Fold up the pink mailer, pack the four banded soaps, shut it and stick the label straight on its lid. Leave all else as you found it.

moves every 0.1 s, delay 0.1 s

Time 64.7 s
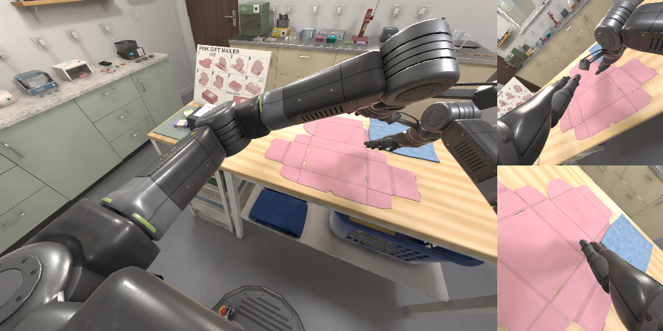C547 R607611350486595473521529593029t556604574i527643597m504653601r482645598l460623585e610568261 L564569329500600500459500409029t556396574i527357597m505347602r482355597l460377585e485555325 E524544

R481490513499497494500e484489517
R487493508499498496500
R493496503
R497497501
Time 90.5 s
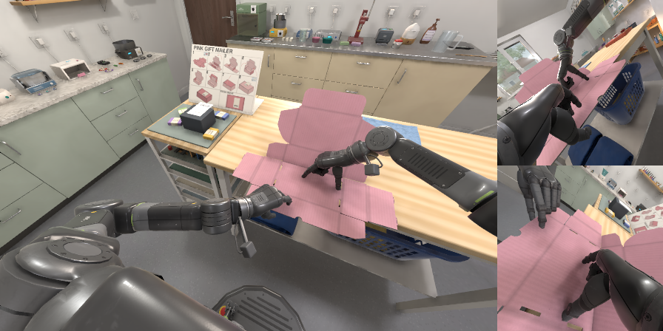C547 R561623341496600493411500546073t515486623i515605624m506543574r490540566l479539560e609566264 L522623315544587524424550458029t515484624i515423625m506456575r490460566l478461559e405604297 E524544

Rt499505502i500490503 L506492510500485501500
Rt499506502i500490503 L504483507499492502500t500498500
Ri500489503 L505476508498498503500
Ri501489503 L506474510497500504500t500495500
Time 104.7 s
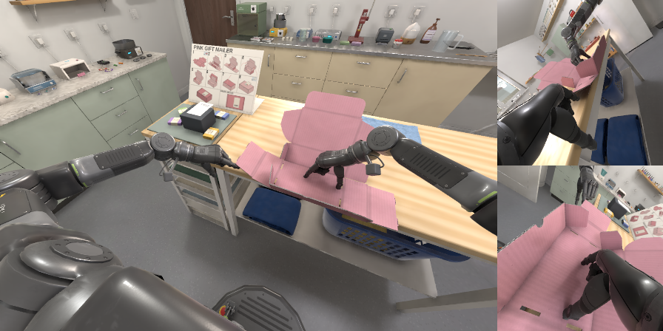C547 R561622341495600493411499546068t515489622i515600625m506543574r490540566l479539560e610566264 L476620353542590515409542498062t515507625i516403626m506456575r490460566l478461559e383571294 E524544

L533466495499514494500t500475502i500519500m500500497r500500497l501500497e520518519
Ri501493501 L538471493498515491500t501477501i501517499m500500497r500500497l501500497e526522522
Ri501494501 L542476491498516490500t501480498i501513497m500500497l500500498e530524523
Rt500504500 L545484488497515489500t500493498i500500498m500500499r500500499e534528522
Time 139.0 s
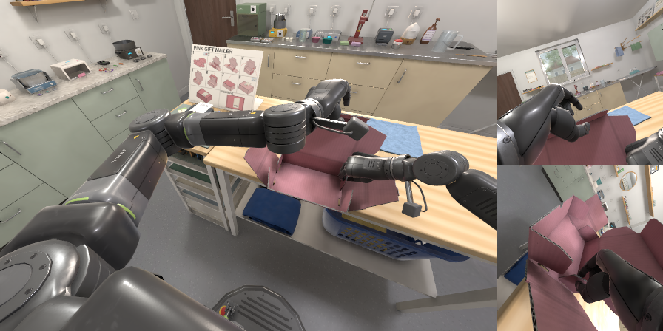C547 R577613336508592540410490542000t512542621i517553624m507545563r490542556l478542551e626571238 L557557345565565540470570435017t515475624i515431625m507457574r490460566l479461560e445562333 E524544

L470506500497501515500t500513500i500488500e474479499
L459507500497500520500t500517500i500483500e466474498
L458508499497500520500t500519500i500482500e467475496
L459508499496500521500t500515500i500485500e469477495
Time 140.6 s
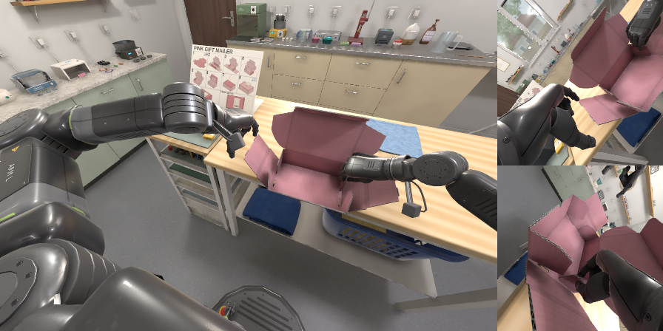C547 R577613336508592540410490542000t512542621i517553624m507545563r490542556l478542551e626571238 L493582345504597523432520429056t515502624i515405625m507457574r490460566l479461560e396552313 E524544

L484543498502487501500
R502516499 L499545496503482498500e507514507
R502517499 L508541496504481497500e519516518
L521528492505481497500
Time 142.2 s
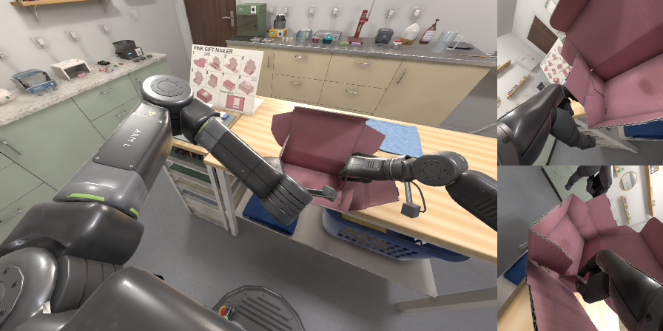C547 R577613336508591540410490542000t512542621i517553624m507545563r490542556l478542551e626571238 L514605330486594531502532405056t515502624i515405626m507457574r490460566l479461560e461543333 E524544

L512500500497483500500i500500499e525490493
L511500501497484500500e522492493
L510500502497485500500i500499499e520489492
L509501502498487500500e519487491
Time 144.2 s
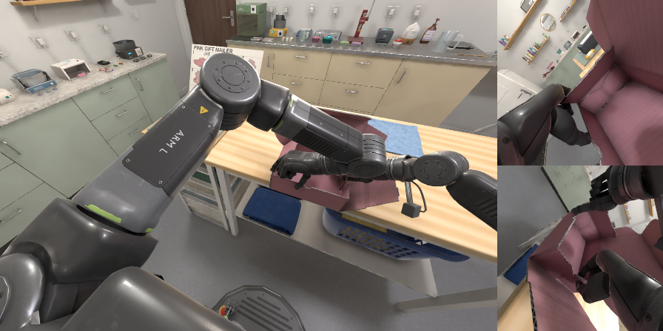C547 R577613336508591540410490542000t512542620i517553624m507545563r490542556l478542551e626571238 L527605332472596503580525445050t513494625i516404625m506455572r490460562l479461556e491534321 E524544

L511501501499504500500t503504500i500504501r500499499l500499499
L516502500498506498500t502504500i499504501m500501498l500500501
L518504499495507495500t502504500i500505501m500502499r500499502l500500502e501510502
L518507499492508491500t502500500i501510502m500502500e494513507
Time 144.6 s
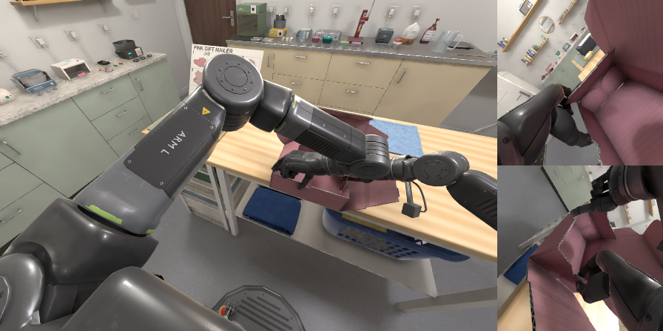C547 R578613336508591540410490542000t512542620i517553624m507545563r490542556l478542551e626571238 L529605332473596504578525442056t513497625i514398624m507455570r490459560l479460554e492534321 E524544

L517509501489509489500t501495500i502517503m500501499r499500500e488506508
L514512502488511487500l500500499e487498507
L512515503487514487500i505520505e483496508
L509517506488517489500t501497500i505525506m500500498r500499498e479499510
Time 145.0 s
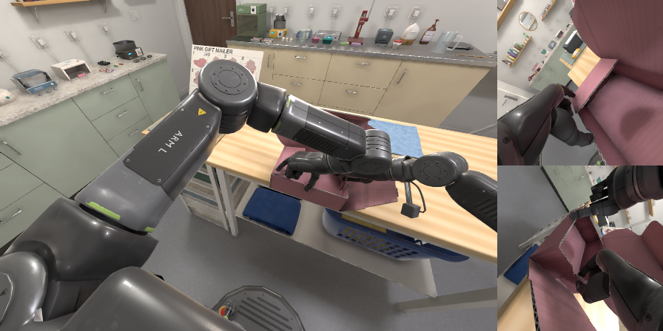C547 R578613336508591540410490542000t511542620i517553624m507545563r490542556l478542551e626572239 L534606331483598497574511434057t514494625i510390620m507456569r490459561l479460556e489536323 E524544

L505517509489520492500i505527507m500500497r500499497l500499498e479500510
L501517510490523494500t501502500i505526508e478503511
L498516510491523495500t501505500i505522507e474506513
L494508510493522496500t502506500i502501501m500500501r500500501l501500501e472506513
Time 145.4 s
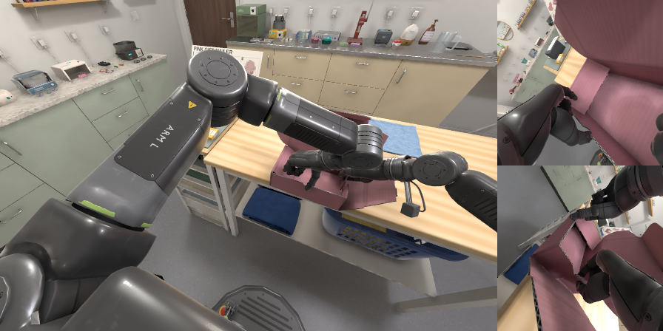C547 R577613337508591540410489542000t511542620i517553624m507545563r490542556l478542551e625572239 L536609333488599491559500419045t513492625i513407625m507456566r490458559l478459553e484534325 E524544

L494503508495521497500t502497500i501501500m500500502r500501502l501501502e476503510
L495501509496521498500t501496500i501500499m499500503r500501503e477499508
L495501509497520498500i500499499m499500503r500501503l500501502e480497506
L495501509497520499500t501498500m500500503l500501502
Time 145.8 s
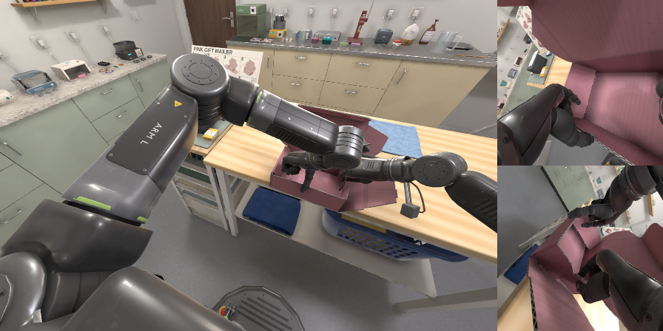C547 R577614336508591540410490542000t511542620i517553624m507545563r490542556l478542551e625572239 L535611335488599488538493408046t514496625i515414626m507456567r490459560l479460555e476535328 E524544

L495501510497521499500i500495500m500500503r500500502l500500502
L494502510497521499500r500500502
L494502510497520499500m500500502l501500501
L494501509498520499500
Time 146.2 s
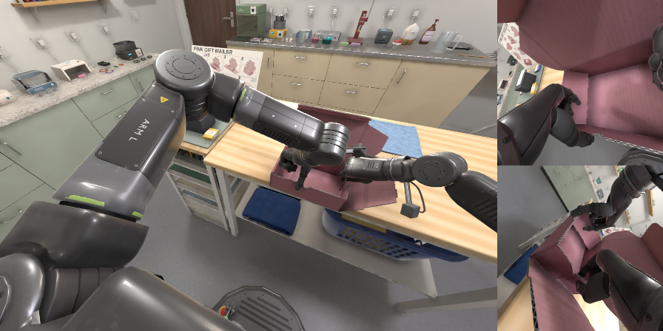C547 R577613336508591540410489542000t511542620i517553624m507545563r490542556l478542551e625572239 L534611338486598488510489401044t515496624i515416626m506456571r490459563l478460557e469534330 E524544

L494501509498520499500r500500501l500500501
L494502509498519502500l500500501
L494503508498517507500
L494504506499515511500e505497499
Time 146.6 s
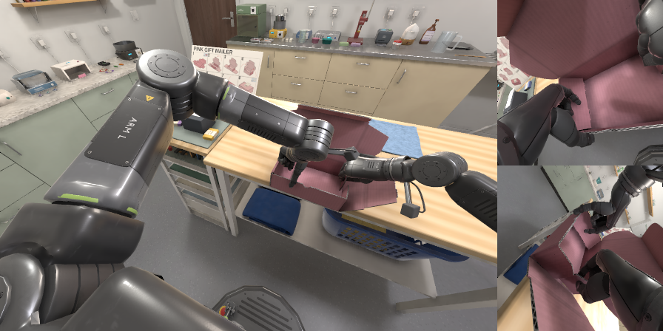C547 R577613336508591540410490542000t511542620i517553624m507545563r490542556l478542551e625572239 L532611341483598489485487402045t515496624i516415626m506456573r490459564l478461558e462534331 E524544

L494504505500514513500e509496497
L493504506500514514500m500500501e511496497
L493505506500514514500t499499500
L493504505501512515500
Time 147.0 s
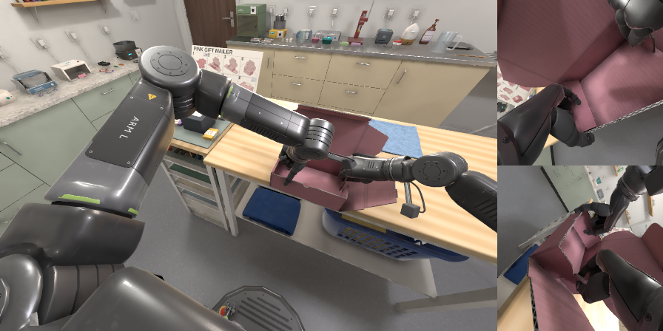C547 R577613336508591540410489542000t511542620i517554624m507545563r490542556l478542551e625572239 L530611342467594493469483406045t516495625i516415626m506456573r490459565l479461559e464532331 E524544

L494504504502509516500
L495504503504506517500
Re498506502 L496505503505505518500e524511496
L494504504504503515500e517513498
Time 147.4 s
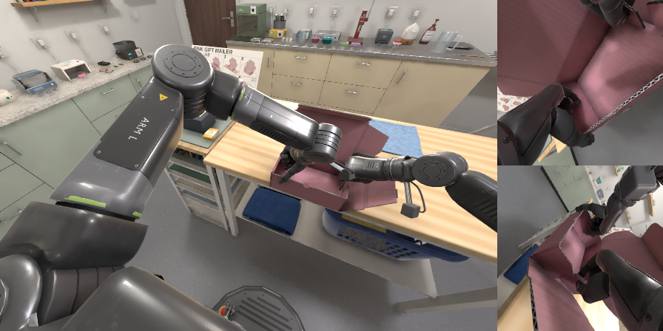C547 R577613336508591540410490542000t511542620i517554624m507545563r490542556l478542551e625572238 L528612343449586501462478410046t515496624i516414626m506456573r490459565l479461559e471532329 E524544

L491504505501502509500
L490502506
hold
hold
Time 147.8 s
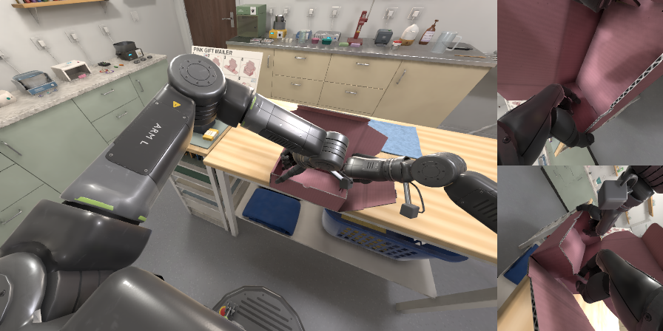C547 R577614336508591540410489542000t511542620i517553624m507545563r490542556l478542551e625572239 L526613344438579505462476411047t515496624i516413626m506456573r490459565l479461559e474535329 E524544

hold
L498500502499500500500
L495497502497502494500
L493492502495505488500
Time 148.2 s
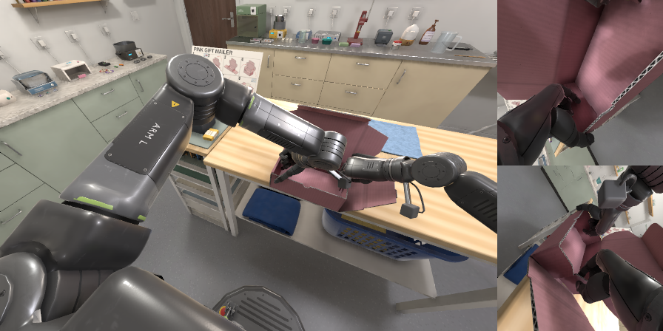C547 R577614336508591540410489542000t511542620i517554624m507545563r490542556l478542551e625572239 L525613344439579505461475411047t515496624i516412626m506456573r490459565l479461559e474535329 E524544

L490489502493507484500
L490488501492507483500
L490493501492507483500
L491497502493507483500t500499500i499500500
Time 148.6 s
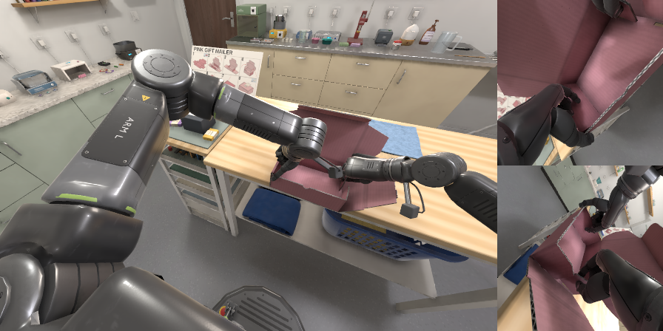C547 R577614336508591540410490542000t512542620i517554624m507545563r490542556l478542551e625572238 L523610344456590502450477417047t515495624i516411626m506456573r490459565l479461559e460534331 E524544

L491501503493507483500t501500500r500500501
L493502505493508484500t500499500m500500501l500500501
L494501507494513490500t499501500
L496500509495518497500i499502500e479502498
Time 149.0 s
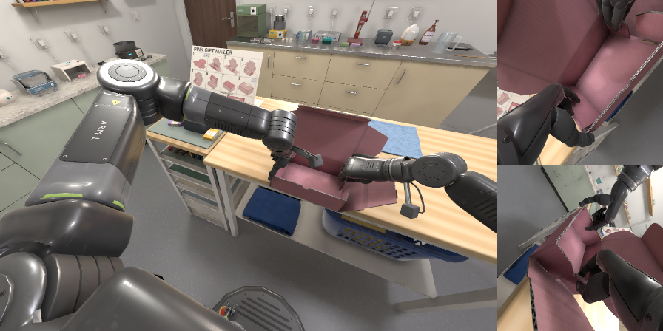C547 R577614336508591540410490542000t512542620i517554624m507545563r490542556l478542551e625572238 L522610345475597497437482425047t516496624i516411626m506456574r490459565l478461559e443537333 E524544

Re499506502 L497500509497521502500t500494500i500505500e490500499
L498500509497521503500t501480499i501517499m500500497r500500498l501500498
L499502508497521504500t502468496i502529496r500500497
L500498509497521503500t502469494i502530494m500500497l501499497
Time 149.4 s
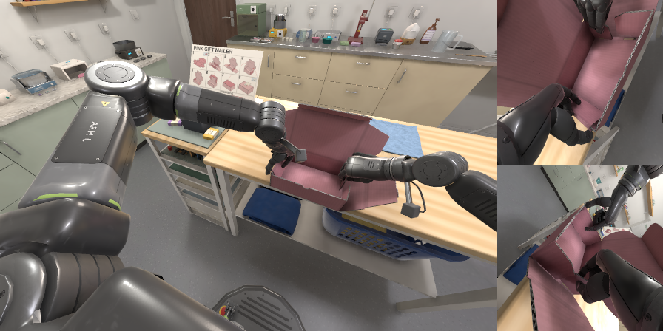C547 R577613336508591540410489542000t511542620i517554624m507545563r490542556l478542551e625572238 L521610347474596499422478442039t515490624i516415626m506456574r490459565l478461559e438537332 E524544

L500500507498521502500t499508501i498496500m500500502r500500502l500500502
L499500506499520501500t500515502i497489501r500500502l500500502
L500501506500519500500t500519502i497484502
L501502506501519500500t500503501i498495501r500500501
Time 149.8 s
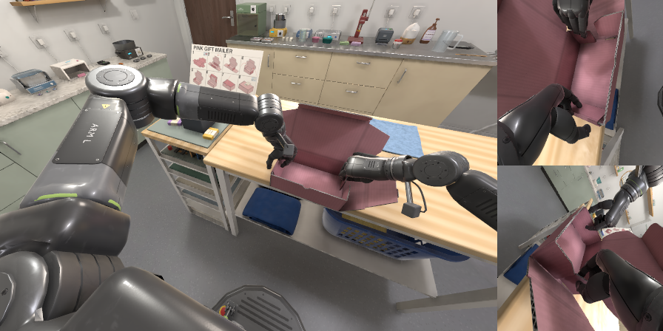C547 R577613336508591540410490542000t512542620i517554624m507545563r490542556l478542551e626571238 L521609349471596504409474468028t515482624i515423625m506456574r490459565l479461559e437539332 E524544

L502502505500519500500t500497500i499499501e499503500
L502502505500519500500t500493500i500498500
L503501504500519500500t500494499i501504499
L503502503500519500500t500492499i501508499m500500499r500500499l500500499
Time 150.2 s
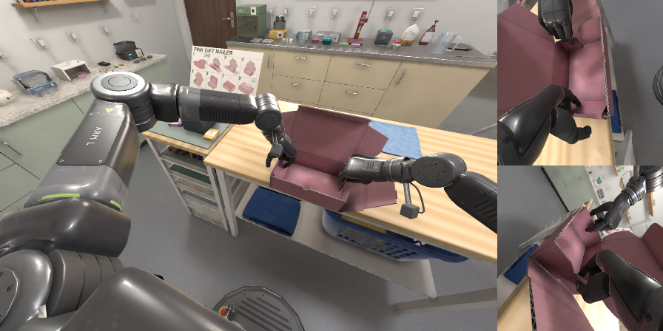C547 R577614336508591540410490542000t512542620i517554624m507545563r490542556l478542551e625572238 L522611352473596512404474491028t515481624i514419626m506456574r490460566l479461559e437542333 E524544

L502501503500520500500m500500498r500500498l500500498
L500501503500519500500t500494499i501507499m500500497r500500497
L499501503499517497500t500495499i501507499
L498501503498515495500
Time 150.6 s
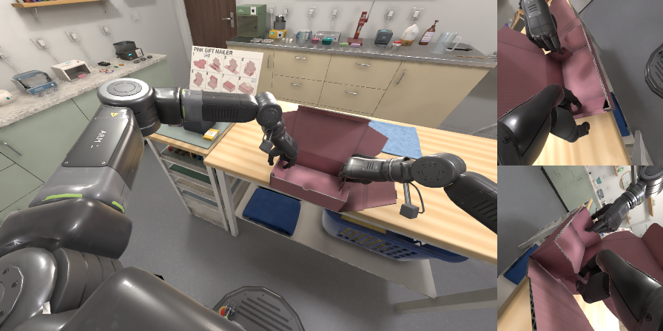C547 R577614336508591540410490542000t512542620i517554624m507545563r490542556l478542551e625572238 L523611353477596518405474515018t515474623i515426625m506456572r490460564l478461557e438545333 E524544

L497502503497514493500
L497504503497514492500t500498500i500505500m500500499l501500499
L497506503497514492500i500505500
L498506503498514493500t500498500i500505500r500500499
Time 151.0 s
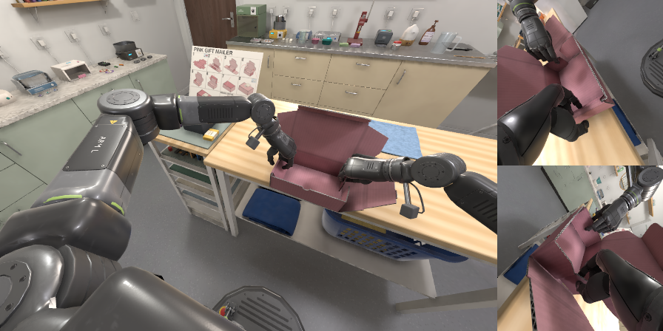C547 R577614336508591540410490542000t512542620i517554624m507545563r490542556l478542551e625572238 L523612354490598518407484534013t515470623i515428625m506456571r490460563l479461557e435550333 E524544

L498505502499509495500t500508502i500500501m500501503r500500502l500500502
Lm500501504
hold
Lm500500504r500500502l500500502
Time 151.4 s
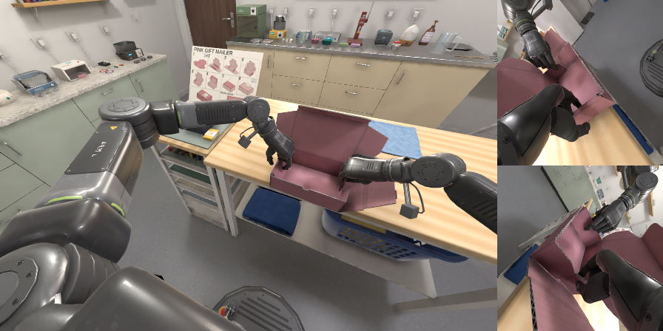C547 R578614337508591540410490542000t512542620i517554624m507545563r490542556l478542551e625572239 L523613354498598518411490544019t515476625i515428626m506457571r490460564l479461558e433554333 E524544

L499503501499500501500m500499504
hold
Lm499499505
L499504501i500503499
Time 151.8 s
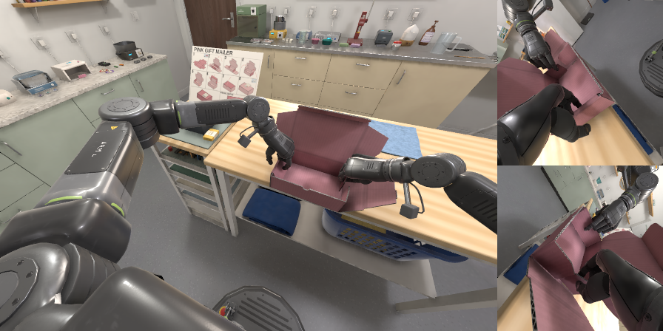C547 R578614337508591540410490542000t512542620i517554624m507545563r490542556l478542551e625572239 L523613354498598517411490544021t515478625i515427626m506458572r490460566l479461560e433554333 E524544

R500513498 L500504501499500500500t500493499m500499503
R500509498 L500505501499500498500m500499502
R499505499 L501506500498500497500i500501500e497503500
R499501499 L501506500497499496500t499497500
R498499499 L500506500497499496500t499498500
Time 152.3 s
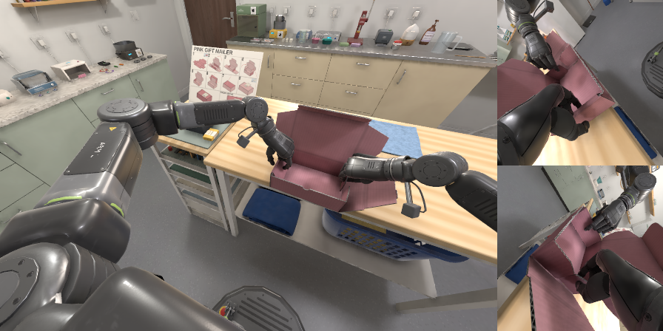C547 R578614336508592539410490542000t512542621i517553624m507545563r490542556l478542551e625571238 L524613354501599516411493544014t515472624i515428625m506458571r490460566l479461560e432554332 E524544

L500506499497499496500t500498500
L500506499498500497500t500497500
hold
R499500499 L498506499497500497500t500499499i500505499m500499504
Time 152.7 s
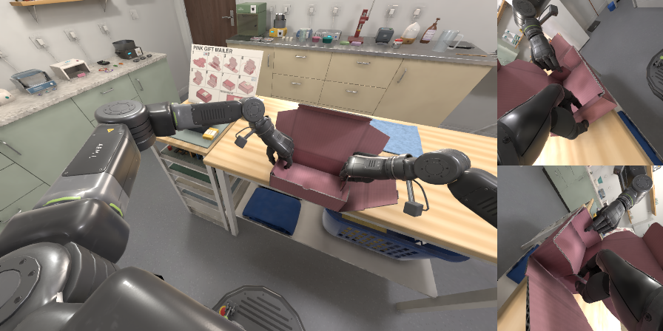C547 R577612335508592538410491542000t513541621i517553624m507545563r490542556l478542551e625571238 L524612353507599513410500544011t515469624i515428626m506458570r490460566l479461560e430555331 E524544

L496505500495500492500t501496499i501508499m500499503r500500498l500500498
L495505501494500490500i501509499m500499502
Lt501494499i501507499m500499502r500500497l500500498
L497505500t501492498i501507498m500500501l501500498
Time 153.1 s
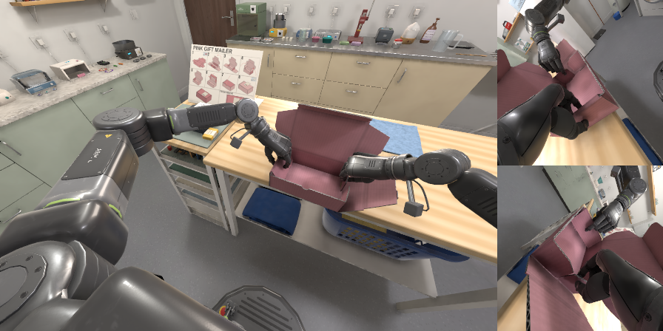C547 R577612335508592538410491542000t513541621i517553624m507545563r490542556l478542551e625571238 L524612353516598508411511544010t515469624i515431625m506456570r490460564l478461558e427559330 E524544

Lt501490497i501508498m500501500r500499498
Lt501489497i501508498l500500498
Lt501488497i501508499m500500499r500499498
Lt501488496i501508498l500499499
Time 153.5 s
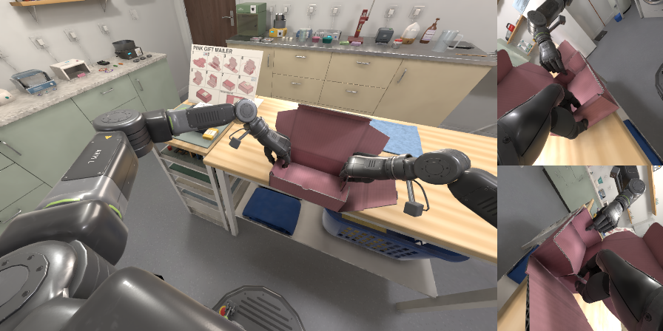C547 R577612335508592538410491542000t513541621i517553624m507545563r490542556l478542551e625571238 L524612353517598508411512544007t515467624i516435624m506456569r490459562l479461556e427560330 E524544

Rt504522490r500501500 Lt502487496i501509498
Lt502486495i501510497m500501500l501499499
Lt502485495i501511497m500501500r500500499l500500499
Lt502484495i501511497
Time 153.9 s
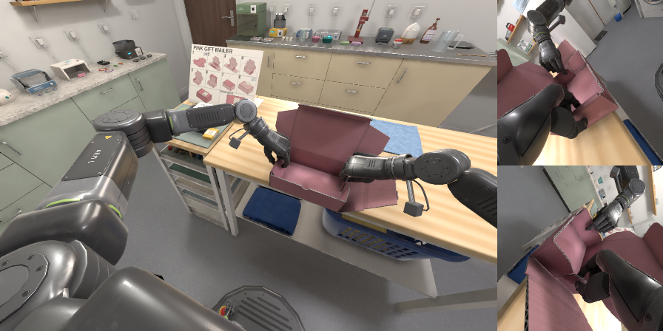C547 R577612335508592538410491542000t513541621i517553624m507545563r490543556l478542551e625571238 L524613353517598508411512544005t515465623i516436624m506455568r490459561l479460555e427560330 E524544

Lt502483494i501512496m500501500r499500498l500500499
Lt502482494m500501499
Lt502481493i502513496
Lt503480492i503513495r500499499l500500499
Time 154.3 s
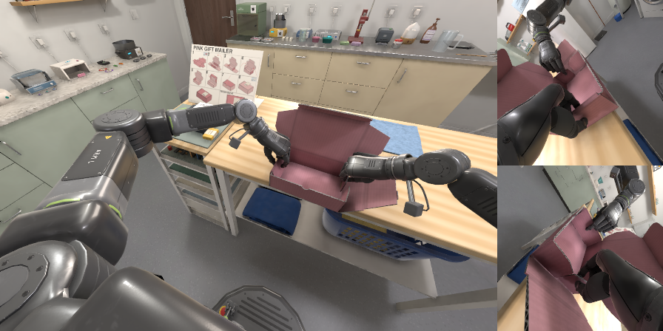C547 R577612335508592538410491542000t513542621i517553624m507545563r490543556l478542551e625571238 L524613353517598508411512544002t515464623i516438624m506455566r490459559l478460554e427560330 E524544

Lt503480492i503514495
Lt503479491i502515494m500500499
Lt503478491i502516494r500500499l501499499
Lt503477490i502517493
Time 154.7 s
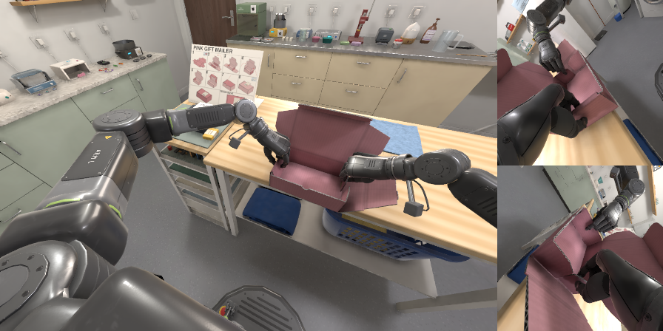C547 R577612335508592538410491542000t513541621i517553624m507545563r490543556l478542551e625571238 L524613354517598508411512544001t515463623i516439624m506455565r490458559l478460553e427560330 E524544

Li503518493m500501499
Lt504476489r500499499l500500499
Lt504475489i503519492
Lt504474488i503520491m500500499r500499499
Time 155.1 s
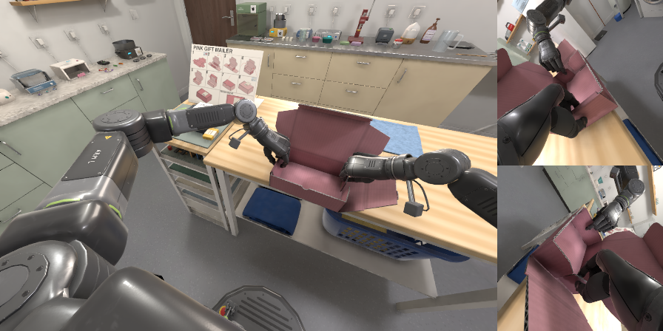C547 R577612335508592538410491542000t513542621i517553624m507545563r490543556l478542551e625571238 L524613353517598508411512544000t515463623i516440624m506455564r490458558l479459552e427560330 E524544

hold
hold
L500502498497500496500t504477490i504518492r500500499l500499499
L499501498495500492500t504480492i503515494m500501499
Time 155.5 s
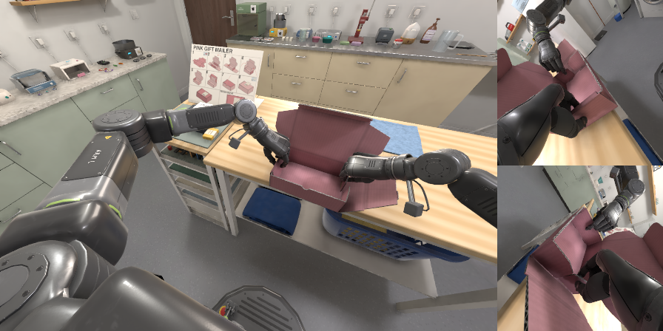C547 R577612335508592538410491542000t513541621i517553624m507545563r490543556l478542551e626571238 L524613353517598508411512544000t515462622i516440624m506454564r490457557l478459552e427560330 E524544

L498500499494499489500t503483493i502513495
L498501499495499489500t503485494i501512496
L499504499496500493500t502486495i501511496
L500509498t503487495i502510496
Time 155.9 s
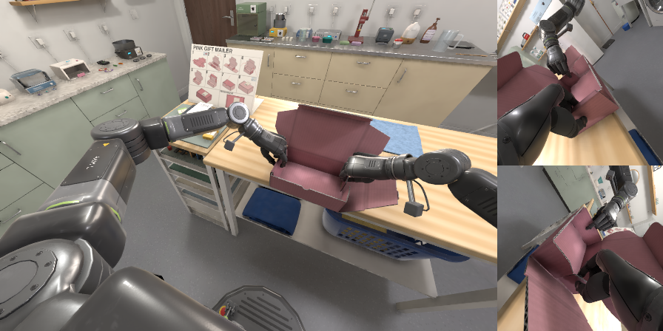C547 R577612335508592538410491542000t513541621i517553624m507545563r490543556l478542551e625571238 L523613353529596502413525543000t516462622i516439624m506455563r490457556l478458551e424565328 E524544

L501513498499500499500t503488496
Rt503523489 L500516498e502505500
L500517498t501489496i501511496
hold
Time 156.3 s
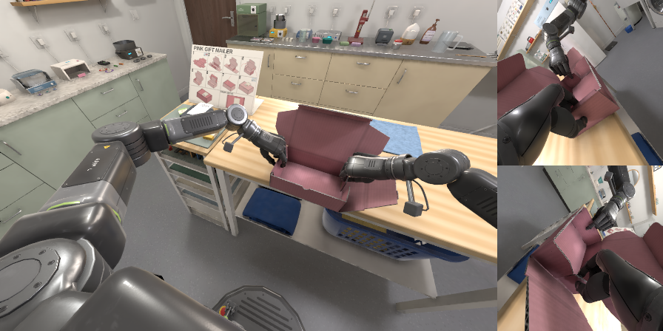C547 R578613335509592538410491542000t512542621i517553624m507545563r490543556l478542551e626571239 L524613354532595502414528543001t516462622i516439624m506454562r490457556l478458551e423566328 E524544

hold
L500518498t501491497i502508497
Lt501493498i501506498
Lt501495499i501504499
Lt500496500i500502500m500501501
Lt500497500i500502500
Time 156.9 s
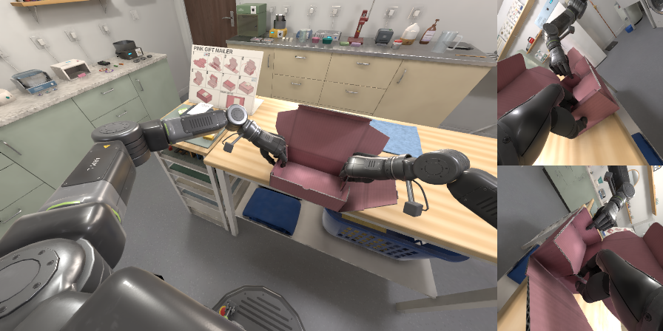C547 R578613335509592538410491542000t512542621i517553624m507545563r490543556l478542551e626571239 L524613354532595502414528543002t516463622i516439624m506454562r490457556l478458551e423566329 E524544

Lt500497500i500501500
Lm500502502l501500501
Lt500497499i500501499m500502503r500500501l501501501
hold
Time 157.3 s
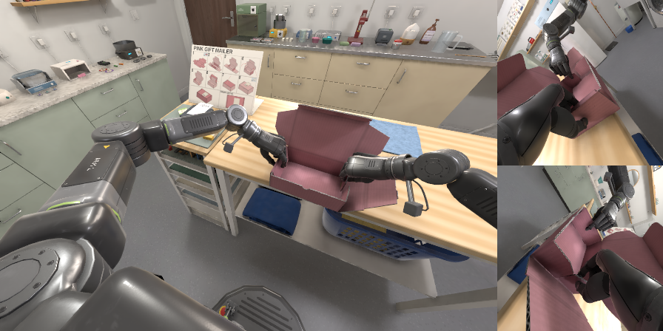C547 R577613335508592538410491542000t512542621i517553624m507545563r490543556l478542551e625571239 L524614354532595502414529543005t515465623i516438625m507454561r490457556l478458551e423566328 E524544

Li500501499m500502504l500501501
Li500501500r500501501
Lt500497500
Ll501500501
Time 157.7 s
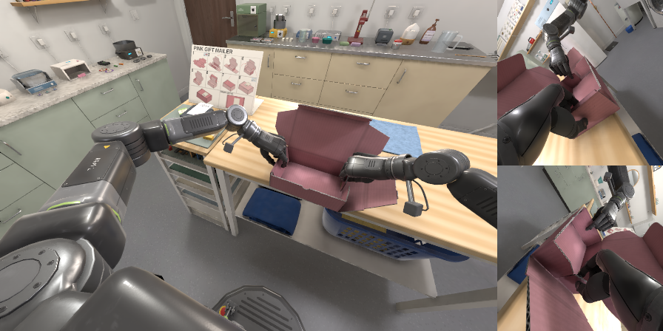C547 R577613335508592538410491542000t512542621i517553624m507545563r490543556l478542551e625571239 L524614354533595502414529543005t515466623i516437624m507454561r490457557l478459552e423566328 E524544

Lt501490497i501509497m500501505r500500501
Lt503479492i503519493
Lt503472487i504526489m500501503r500500499
Lm500501502r500499498l500499499
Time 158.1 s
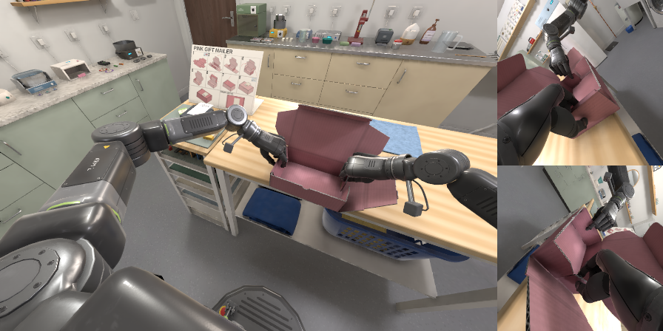C547 R577613335509592538410491542000t512542621i517553624m507545563r490543556l478542551e626571239 L524614354533594502414529543002t515464623i516440624m507454562r490458559l479459553e423566328 E524544

Lt503472487i503523489
L499518498m500501501l500499498
Lr499500499
hold
